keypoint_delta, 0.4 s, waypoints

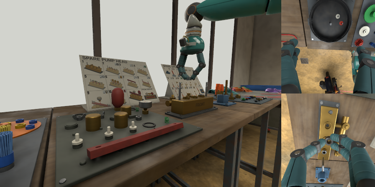R 198 -22 494, -3 100 2, -71 -3 70, 10, tips 0 -14 145, 12 13 147, -12 13 146. L -577 -67 -107, 0 100 0, 82 0 57, 126, tips 0 75 145, 12 -74 147, -12 -74 147. Base. Head -34 6. Camera 125, 0 10 99, 100 0 0

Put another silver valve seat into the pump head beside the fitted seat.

R531550516494499508513500500t500506498i500494498m500496499 L500500500 B500500500
